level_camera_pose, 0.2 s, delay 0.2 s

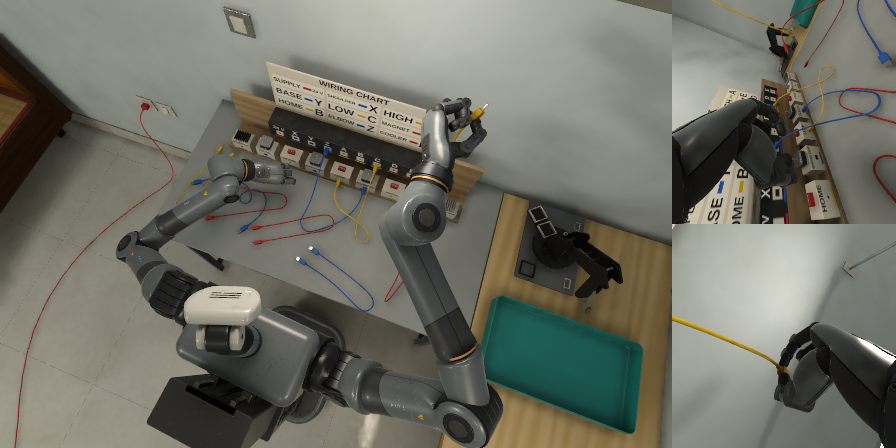R 231 537 386, 86 4 51, -49 -23 84, 1, tips 17 32 108, 25 54 109, 6 45 63, -14 43 56. L -178 1102 561, 22 84 49, -97 15 18, 15, tips 18 -24 108, 26 -68 109, 6 -43 74, -13 -40 66. Base. Camera 2108, 0 94 34, 100 0 0
R558634347586504551451477584001t500500500i500500500m500500500r500500500 L455776390522584549403515518015t500500500i500500500m500500500r500500500 B500500500

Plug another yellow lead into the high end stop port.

R557633347586504551451477584000t502508497i499491494r500499501 L456776390522584549403515518015t500501500
